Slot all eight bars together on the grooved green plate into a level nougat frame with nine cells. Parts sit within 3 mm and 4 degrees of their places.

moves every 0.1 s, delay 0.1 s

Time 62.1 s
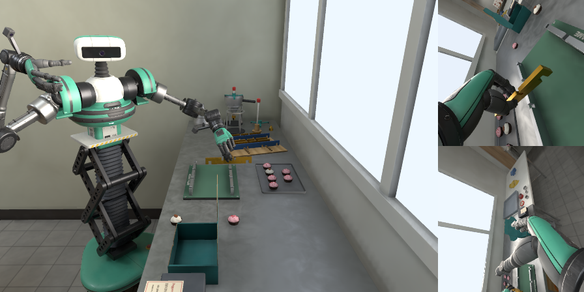C520 R373529518600503506505540408096t515488623i521606624m504606625r487607622l472604602e288595548 L508635587541590486495517598005t514465624i523446626m506445626r490458556l478458551e463605697

L476499452497503499500
L476499452496503500500
L476499452496503500500
L478500457497503499500
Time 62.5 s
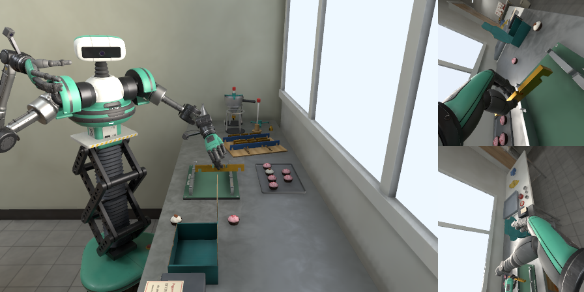C520 R373529518600503506505540408096t515488623i521606624m504606625r487607622l472604602e287595548 L498635566541589481499522598005t514465624i523446626m506445626r490458556l478458551e461609681

L481502463498503499500
L487509475498502500500
L492513484
L496514493
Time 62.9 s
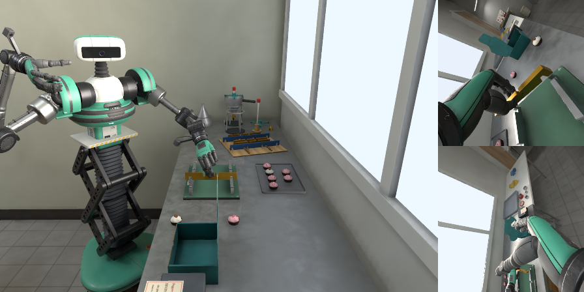C520 R372529518600503506505540408096t515488623i521606624m504606625r487607622l472604602e287595548 L489637551540588476503525597005t514465624i523446626m506445626r490458556l478458551e457611668

L499509498
L500505501
hold
hold
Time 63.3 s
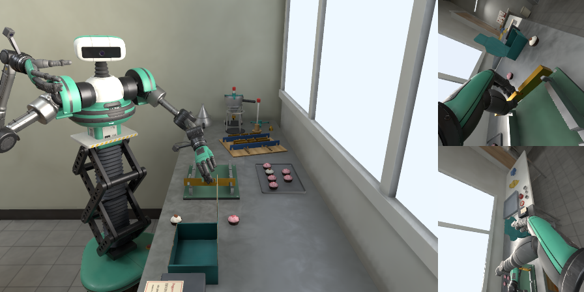C520 R373529518600503506505540408096t515488623i521606624m504606625r487607622l472604602e288595548 L488642549540588476503525597005t514465624i523446626m506445626r490458556l478458551e455612666

hold
L501500500499500500500
L502500499498499500500
L504501499497498500500
L504501498497498501500
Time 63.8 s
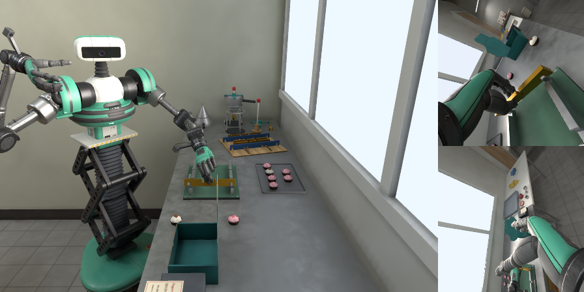C520 R373529518600503506505540408096t515488623i521606624m504606625r487607622l472604602e288595548 L489642548541588475502527596005t514465624i523446626m506445626r490458556l478458551e455613666

L503502499498499501500
L501503500
L500504500499500500500
L500504500
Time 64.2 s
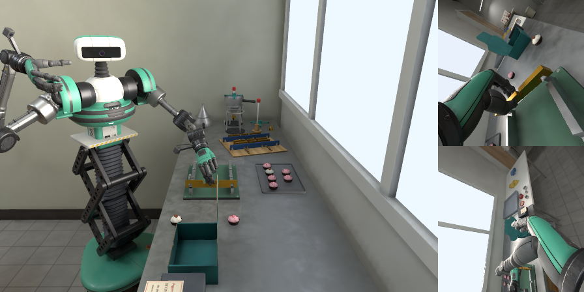C520 R373529518600503506505540408096t515488623i521606624m504606625r487607622l472604602e288595548 L490644548540588473500529596005t514465624i523446626m506445626r490458556l478458551e454613666

L500504500
L500504500
L500504500
L500504500
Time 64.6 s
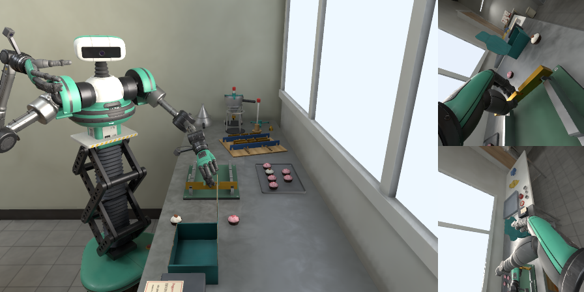C520 R373529518600503506505540408096t515488623i521606624m504606625r487607622l472604602e288595548 L490646548540587473500530595005t514465624i523446626m506445626r490458556l478458551e454614666

L500504500
L500505500
L499504501
L499503502
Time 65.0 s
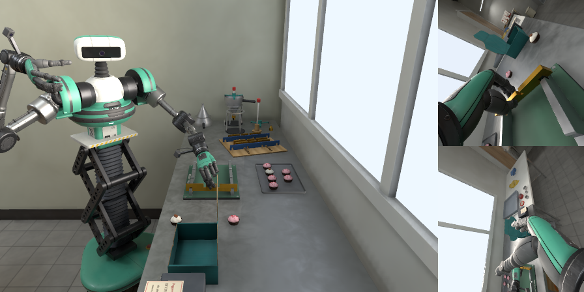C520 R372529518600503506505540408096t515488623i521606624m504606625r487607622l472604602e288595548 L490648548540587473500530595005t514465624i523446626m506445626r490458556l478458551e453615666

L500502502502499500500e503497500
L500503502505499500500
L501502501509499500500
L500502498511500500500
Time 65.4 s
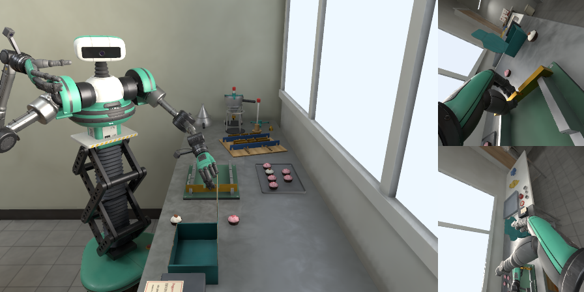C520 R372529518600503506505540408096t515488623i521606624m504606625r487607622l472604602e287595548 L490649549540589477499525597005t514465624i523446626m506445626r490458556l478458551e454613665

L500502498512500500500
L500502497511500500500
L500502498508500500500
L500503499
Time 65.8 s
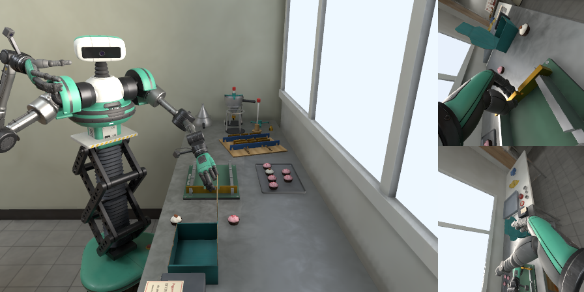C520 R373529518600503506505540408096t515488623i521606624m504606625r487607622l472604602e287595548 L490650548541591491499511599005t514465624i523446626m506445626r490458556l478458551e454609659

L500503500
hold
hold
Lt501491498i499506498m500503499
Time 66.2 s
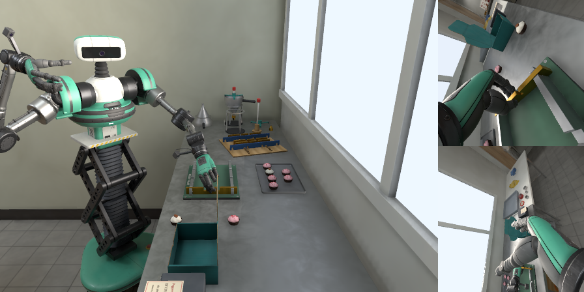C520 R372529518600503506505540408096t515488623i521606624m504606625r487607622l472604602e287595548 L490651548541591493499508600007t514467625i523445626m507444626r490458556l478458551e453609657

Lt500501500i500501500m500501500
Li500499500m500499500
Lt500501500i500498500m500498500
Lt500501500i499498500m500497500
Lt500502500i499497500m500497500
Lt501505499i500493499m500494499r500500503l501502502
Lt501503499r500501504l500501503
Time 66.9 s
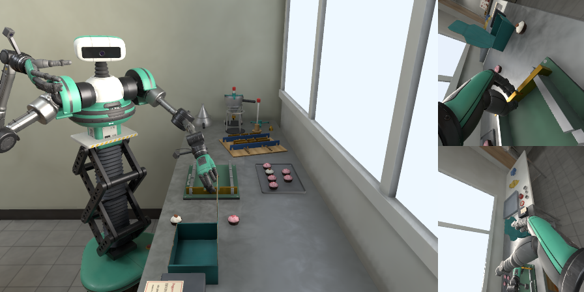C520 R373529518600503506505540408096t515488623i521606624m504606625r487607622l472604602e288595548 L490651548541591493499508600014t514469625i522441626m507440626r490458557l478459552e453609657

Lt501500500m500497500r501503504l501502505
Li501499500r500501505l500500504
Lr500501505l500500502
Lr500500504l500500502
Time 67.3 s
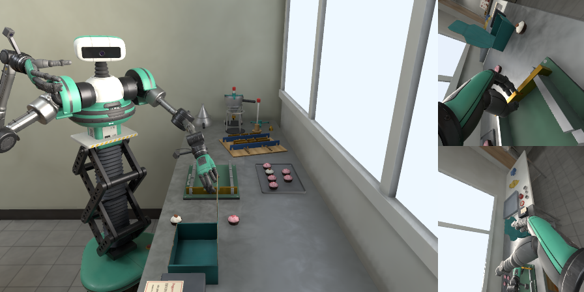C520 R372529518600503506505540408096t515488623i521606624m504606625r487607622l472604602e287595548 L490651548541591493499508600018t515470625i523437625m507437626r490460562l478460556e453609657

hold
Lr500500502
L500496500r500500501l500500501
L500490500
L500481501l501500501
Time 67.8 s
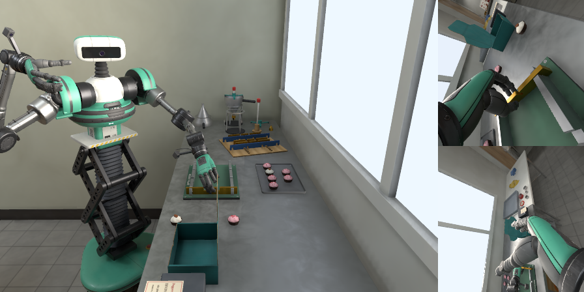C520 R372529518600503506505540408096t515488623i521606624m504606625r487607622l472604602e287595548 L490650548541591493499508600017t515469625i524437625m507437626r490460566l478460558e454608657

L501473502
L504470511500499500500
L508473526499498500500l500501501
L513481540499498500500
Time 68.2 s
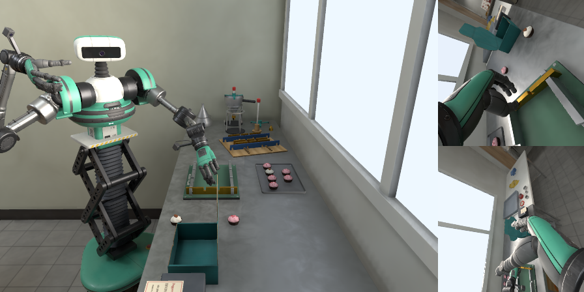C520 R372529518600503506505540408096t515488623i521606624m504606625r487607622l472604602e288595548 L491639551541591493499508600017t515469625i524437625m507437626r490460566l479460559e458606662

L516492549498498500500
L518498553498498501500
L518501554498498501500
L518500553498498501500
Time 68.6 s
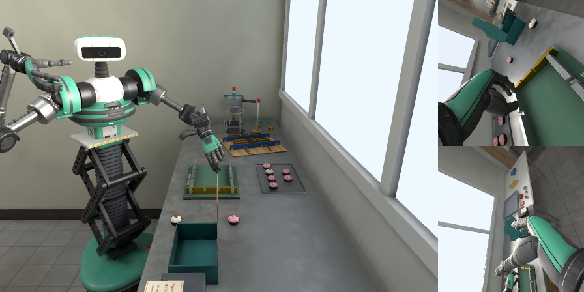C520 R373529518600503507505540408096t515488623i521606624m504606625r487607622l472604602e288595548 L499636571541591492496511599017t515469625i524437625m507437626r490460566l479461560e462608683

L518501553499497500500
L518500553499497500500
L518501553498498501500e498483550
L518500553498498501500
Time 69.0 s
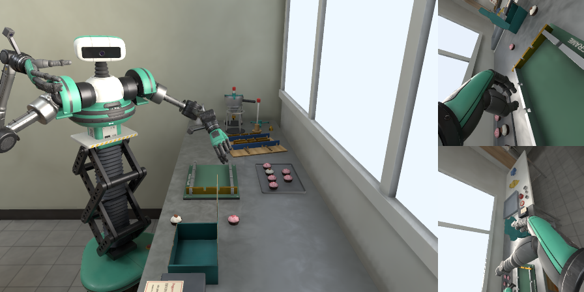C520 R372529518600503507505540408096t515488623i521606624m504606625r487607622l472604602e288595548 L507636594542590491492514599017t515469625i524437625m507437626r490460566l479461560e462604705

L518500553498498500500
L517500553499498500500
L518500553499497501500
L518500553498497501500
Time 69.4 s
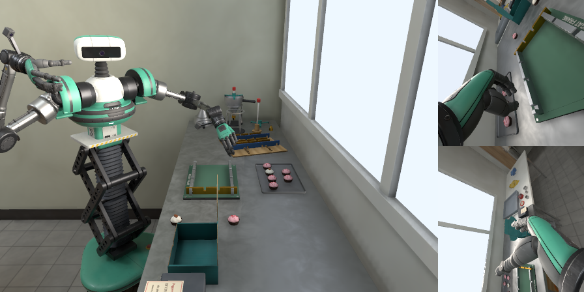C520 R373529518600503507505540408096t515488623i521606624m504606625r487607622l472604602e288595548 L515636616542590489489517598017t515469625i524437625m507437626r490460566l479461560e459592724

L518500553498498500500
L518500553498498500500
L518500553498498501500
L517500552499497501500
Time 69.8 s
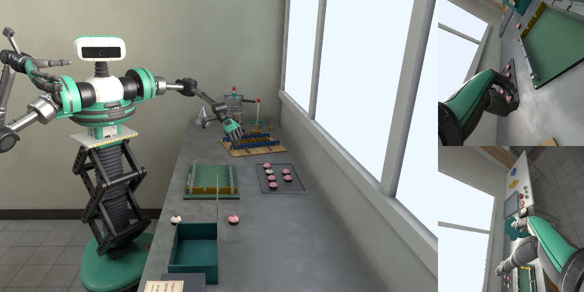C520 R372529518600503507505540408096t515488623i521606624m504606625r487607622l472604602e288595548 L522636635542590488486520597017t515469625i524437625m507437626r490460566l479461560e456578734

L517500551499497500500e489470511
L518499552498497500500e487484512
L518498552497498500500
L517500553498498501500
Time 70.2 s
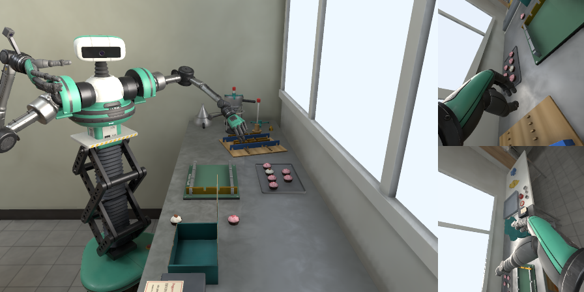C520 R372529518600503506505540408096t515488623i521606624m504606625r487607622l472604602e288595548 L531636660543590487482522596017t515469625i524437625m507437626r490460566l479461560e449564741

L517501553498498500500
L517501553498498500500e490506509
L517500552498498500500e493510507
L516502550498498501500e496511504
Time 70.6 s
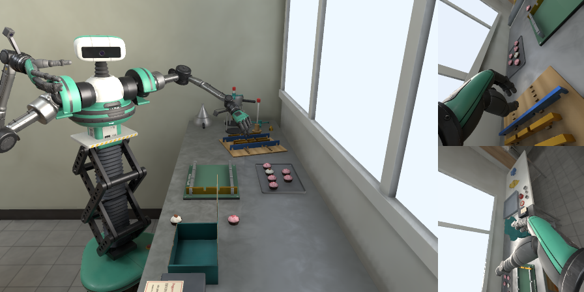C520 R372529518600503507505540408096t515488623i521606624m504606625r487607622l472604602e288595548 L539636683543589486479525594017t515469625i524437625m507437626r490460566l479461560e446566744

L515505547499498501500e499512502
L513509539499498500500e502515500
Re499500500 L509515525e503517498
Re499500501 L504519514500499500500e503517497
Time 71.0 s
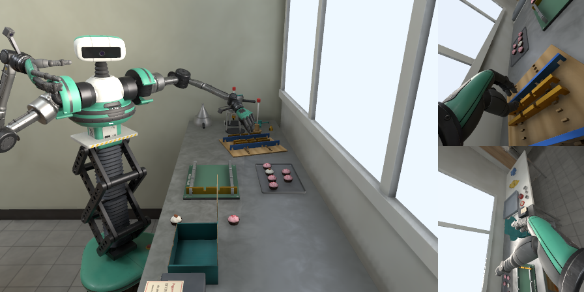C520 R372529518600503507505540408096t515488623i521606624m504606625r487607622l472604602e287595548 L546639701543589485476528593017t515469625i524437625m507437626r490460566l479461560e446572744

L503515505e502512496
L500513502e503509497
L499508500e501506499
L500502500
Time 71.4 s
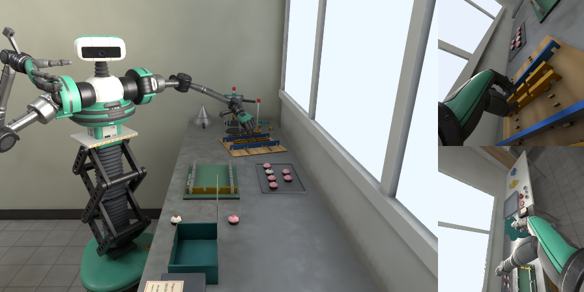C520 R372529518600503506505540408096t515488623i521606624m504606625r487607622l472604602e287594549 L547645703543589485476528593017t515469625i524437625m507437626r490460566l479461560e447576743

hold
hold
L500500500
L501502499
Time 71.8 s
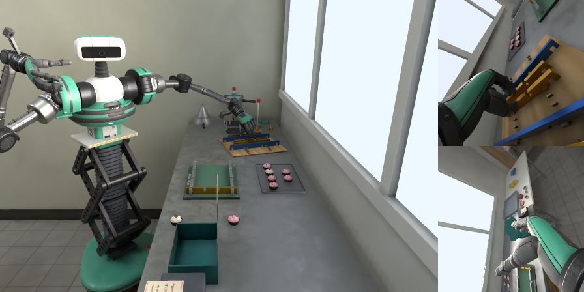C520 R372529518600503506505540408096t515488623i521606624m504606625r487607622l472604602e287594549 L547645703543589485476527593017t515469625i524437625m507437626r490460566l479461560e447576743

L501503498
L502504497499501500500
L501505497
L501504498
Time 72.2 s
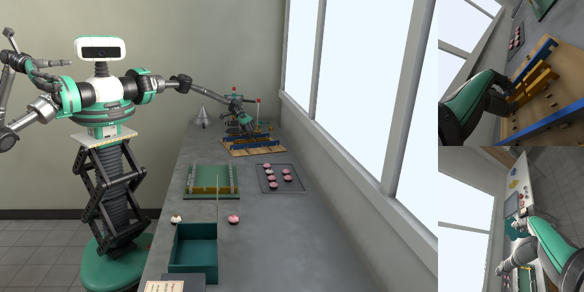C520 R373529518600503506505540408096t515488623i521606624m504606625r487607622l472604602e287594549 L548647702543589484477528593017t515469625i524437625m507437626r490460566l479461560e448578742

L500505500
L500503500500500501500
L499502499
hold
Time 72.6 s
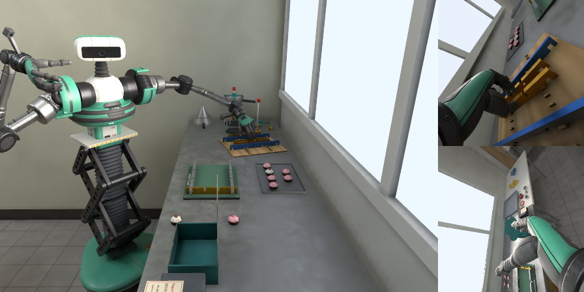C520 R372529518600503506505540408096t515488623i521606624m504606625r487607622l472604602e287594549 L548648702542589484476528593017t515469625i524437625m507437626r490460566l479461560e448578741

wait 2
R500500500 L500499500
R500503500e506506498 Le497505502
R501509499e511513496 L500499500e495511504
R501513499e512518495 Le493516505
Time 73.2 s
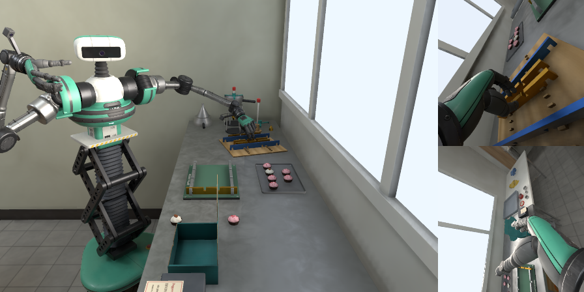C520 R372530518600503506505540408096t515488623i521606624m504606625r487607622l472604602e290597548 L547648702542589484476528593017t515469625i524437625m507437626r490460566l479461560e448580742

R501514499e511519495 Le494517505
R500513500e510517495 Le495515504
R499509501e509513496 L500500500
Re509508496 L500500500
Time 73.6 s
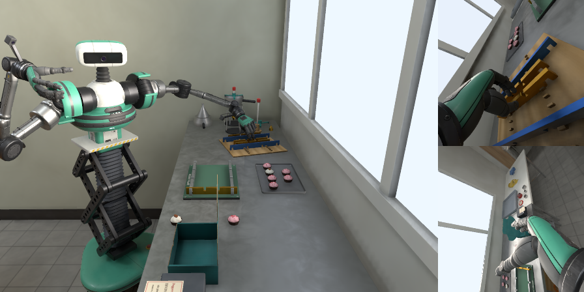C520 R373536518600504506505540408096t515488623i521606624m504606625r487607622l472604602e294605546 L547648702542589484476528593017t515469625i524437625m507437626r490460566l479461560e446587744

hold
R499500501
hold
hold
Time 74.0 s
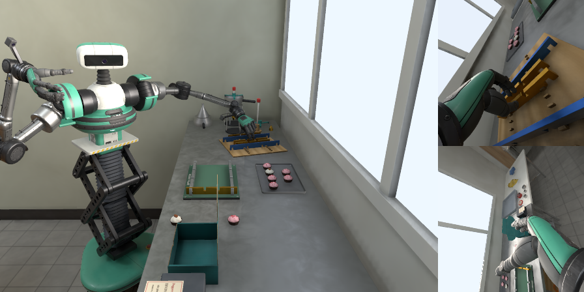C520 R373536518600503507505540408096t515488623i521606624m504606625r487607622l472604602e295605545 L547648702542589484476528593017t515469625i524437625m507437626r490460566l479461560e445587744

hold
L500501500501500499500
L501503500501499499500
L501505500
L501505500
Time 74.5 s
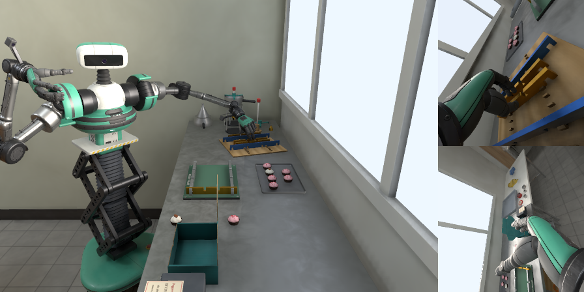C520 R372536518600503507505540408096t515488623i521606624m504606625r487607622l472604602e295605545 L548649702543589485476527593017t515469625i524437625m507437626r490460566l479461560e445587744

L500505500
L500505500
L500505500
L499506500
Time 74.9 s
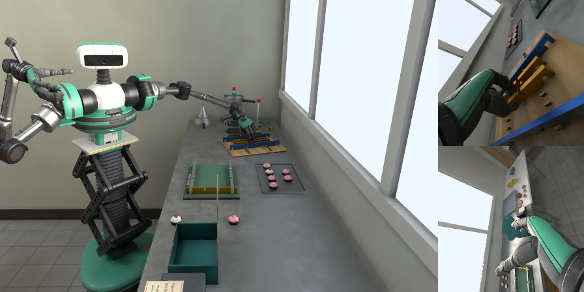C520 R372536518600503507505540408096t515488623i521606624m504606625r487607622l472604602e295605545 L548652702543589485476527593017t515469625i524437625m507437626r490460566l479461560e446587743

hold
L500502500
L500500500
hold
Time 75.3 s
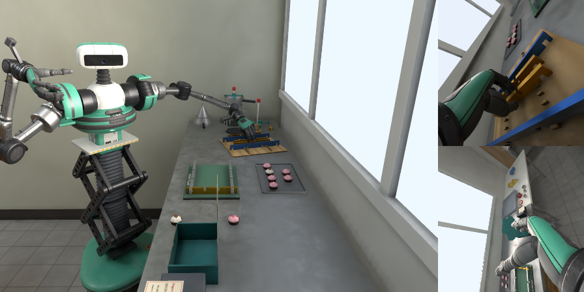C520 R372536518600503507505540408096t515488623i521606624m504606625r487607622l472604602e295605545 L548653702543589485476528593017t515469625i524438625m506437626r490460566l479461560e446587743

Lm500501499
hold
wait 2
Lt500495500i500504500m500503501
Lt500494500i500505500m500504501
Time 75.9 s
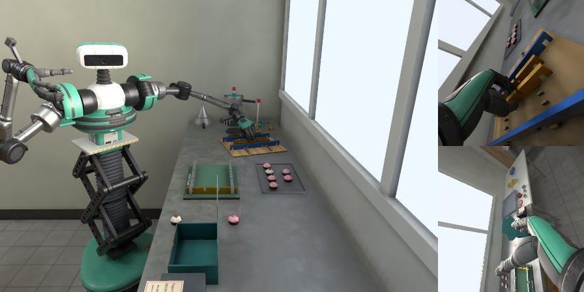C520 R372537518600503507505540408096t515488623i521606624m504606625r487607622l472604602e295606545 L548653702543589485476527593016t515469625i524438625m506438625r490460566l479461560e446587743

Lt500494500i500505500m500504500
Lt500500499i500505500m500506500
Lt500501499i500505500m500501499
Li500506500
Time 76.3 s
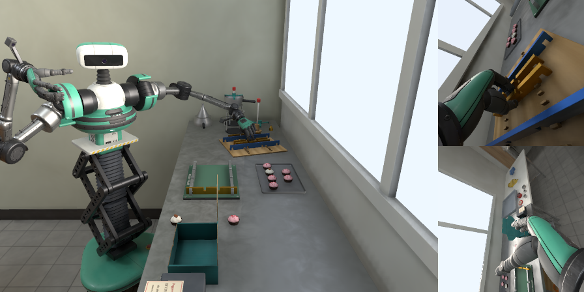C520 R372536518600503507505540408096t515488623i521606624m504606625r487607622l472604602e295606545 L548653702543589485476527593009t515467625i524444626m507443626r490460566l479461560e446587743

Lt500496499i500501499m500502499
Lt501488497i499503498m499506498r500500499l500500499
Lt502482495i498505497m499509497r500500497l501500497
Lt502481494i498508497
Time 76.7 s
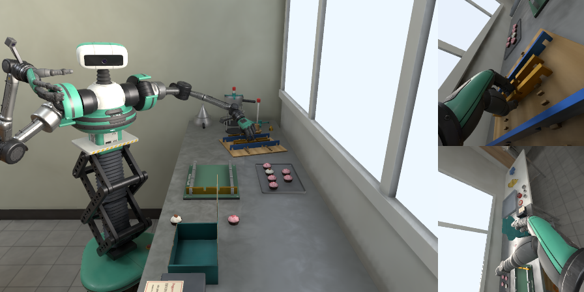C520 R372537518600503507505540408096t515488623i521606624m504606625r487607622l472604602e295606545 L548653702543589485476527593006t515466624i524445625m506444625r490460565l478461559e446587743

Lm500508497r500500497l501499497
Lt502483494m500508496r500500497l501499497
Lr500500497
Lr500500497l500500498
hold
L500498499r500499497l500500498
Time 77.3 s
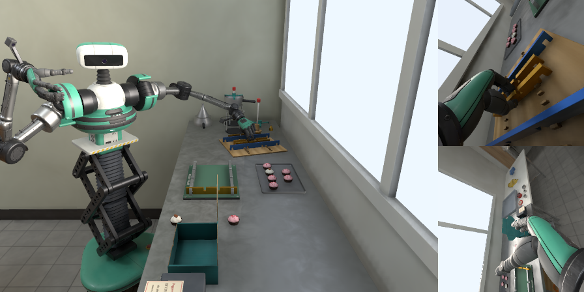C520 R372536518600503507505540408096t515488623i521606624m504606625r487607622l472604602e295606545 L548653702543589485476527593005t515465624i524446625m507444625r490460560l479460554e446587743

L500493499
L500487499
L500479500r499499499l500499499
L499472498
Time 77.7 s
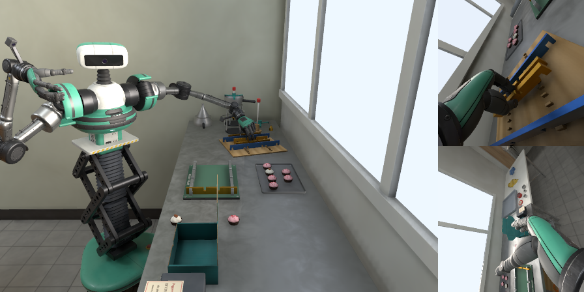C520 R373536518600503507505540408096t515488623i521606624m504606625r487607622l472604602e295606545 L548648702543589485476527593005t515465624i524446625m507444625r490459557l479460552e445587744

L497465494
L494466485500501500500r500499499l500499499
L487478469499502500500
L482491455499503500500
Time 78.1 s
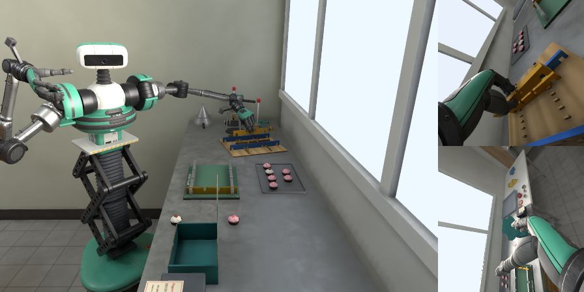C520 R372536518600503507505540408096t515488623i521606624m504606625r487607622l472604602e295605545 L545635695543589484477528593005t515465624i524446625m507444625r490458556l478459551e442586747

L479497450499503500500
L479499449499503500500
L479499449499503500500
L478499449499504500500
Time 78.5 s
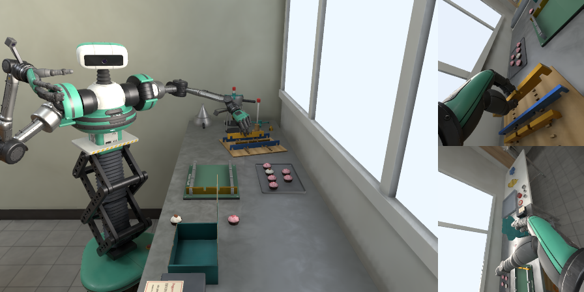C520 R373537518600503507505540408096t515488623i521606624m504606625r487607622l472604602e295606545 L535635673542589482481528594005t515465624i524446625m507444625r490458556l478458551e442584747

L479499450498504500500
L479499450498503500500
L479499450499503500500
L479499450499503500500
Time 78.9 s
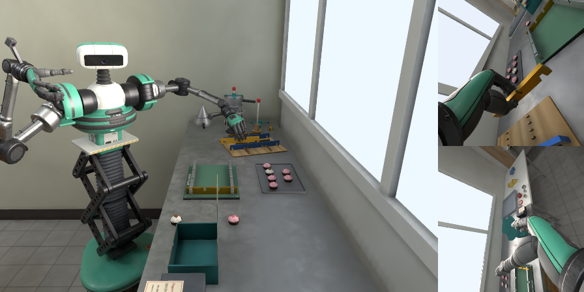C520 R373537518600503507505540408096t515488623i521606624m504606625r487607622l472604602e295606545 L527635655541588478485530594005t515465624i524445625m507444625r490458556l478458551e445582745

L479499450499503500500
L479499449499503500500
L479499449499503500500
L479499450498503500500
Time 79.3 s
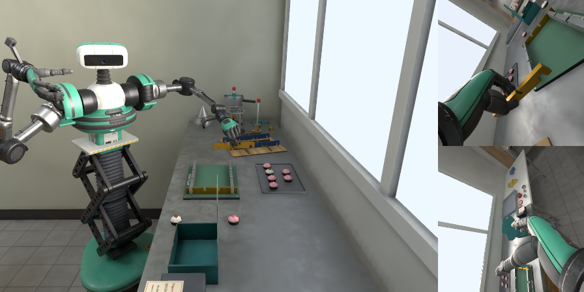C520 R372537518600503506505540408096t515488623i521606624m504606625r487607622l472604602e295605545 L518635633540588475490531594005t515465624i524446625m507445625r490458556l478458551e453580738

L479499450498503500500
L479498450499503500500e523497471
L479499450499503500500
L480498450499503500500
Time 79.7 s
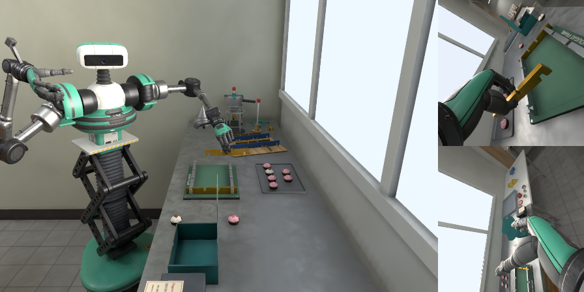C520 R373537518600503506505540408096t515488623i521606624m504606625r487607622l472604602e295605545 L507635609539588471495533594005t515465624i524446625m507445625r490458556l478458551e464579723

L479500450499503500500
L480499450498503500500
L479499450498503500500
L480499452
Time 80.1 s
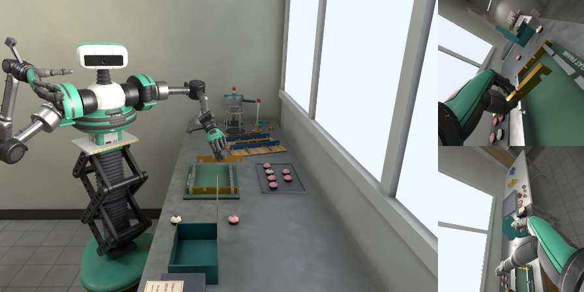C520 R373537518600503506505540408096t515488623i521606624m504606625r487607622l472604602e295605545 L499635590537588469498534594005t515465624i524446625m507445625r490458556l478458551e469581712

L482500457499502500500e509505463
L486504466499503499500e506503468
L491510477e503507477
L494514487
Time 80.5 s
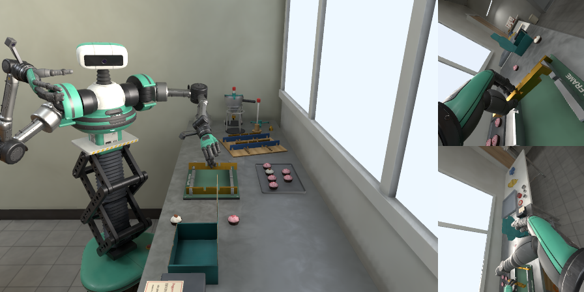C520 R372537518600503506505540408096t515488623i521606624m504606625r487607622l472604602e295605545 L491637573536587467502535594005t515465624i524446625m507445625r490458556l478458551e473583696

L497513495
L499508499
hold
Lt500483494i498507497r500499499
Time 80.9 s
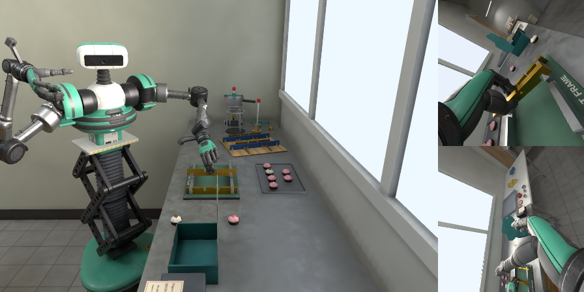C520 R373537518600503507505540408096t515488623i521606624m504606625r487607622l472604602e295605545 L490642571536587466502535594005t515465624i524446625m507445625r490458556l478458551e473586692

hold
hold
L500500500
L500502499500501500500
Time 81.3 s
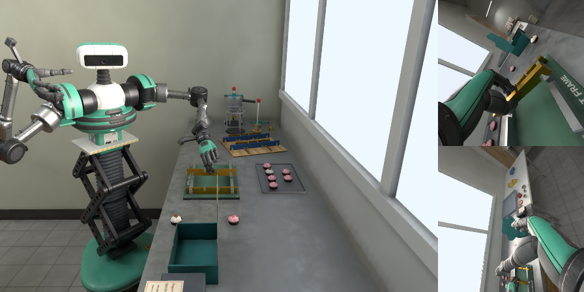C520 R372537518600503507505540408096t515488623i521606624m504606625r487607622l472604602e295606545 L490641571536587466502535593005t515465624i524445625m507445625r490457556l478458551e473587692

L500504499
L501505499
L500505499
L500505499
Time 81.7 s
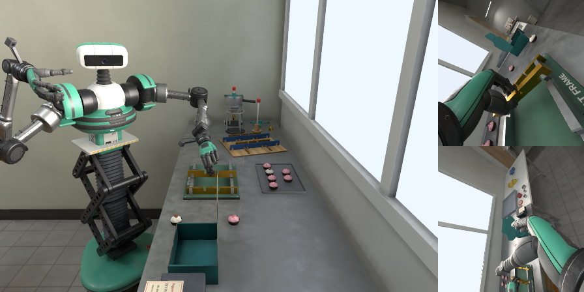C520 R373537518600503507505540408096t515488623i521606624m504606625r487607622l472604602e295606545 L490644570536587466503535594005t515465624i524445625m507445625r490457556l478458551e473588691

L499505500499501500500
L499504500
L500505500
L500505500
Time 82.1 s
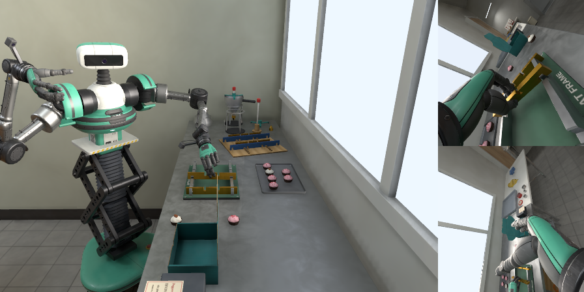C520 R373537518600503507505540408096t515488623i521606624m504606625r487607622l472604602e295606545 L490646570535587465503536593005t515465624i524445625m507445625r490457556l478458551e473589691

L500505500
L500505500
L499504501500500501500
L499502502
